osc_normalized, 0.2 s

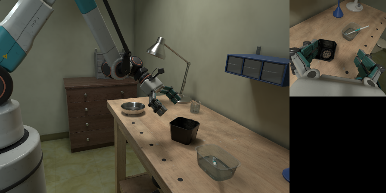R 527 -404 172, -8 -78 -62, -97 21 -13, 120. Camera -295 -606 480, 89 35 -30, 38 -92 4

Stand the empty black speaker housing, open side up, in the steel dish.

[-0.002, -0.077, -0.119, -0.026, -0.019, -0.045, -1.00]
